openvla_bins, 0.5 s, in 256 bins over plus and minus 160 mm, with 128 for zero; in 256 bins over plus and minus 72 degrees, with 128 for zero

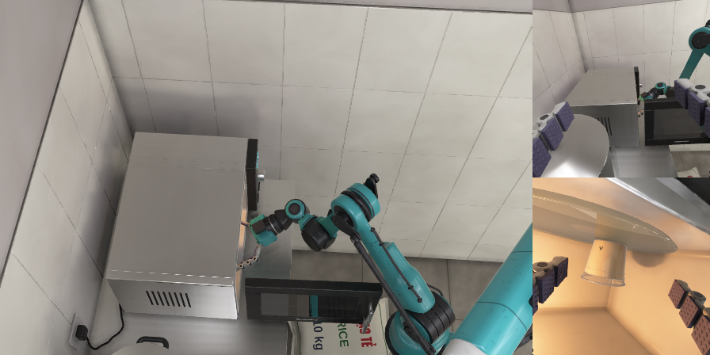R -124 231 2031, -86 50 12, 39 79 -47, 116. L -142 479 1380, 1 -82 57, 99 -6 -11, 116. Camera 1968, 0 -51 -86

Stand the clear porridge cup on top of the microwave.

93 136 128 128 134 136 255 128 129 128 128 128 128 255
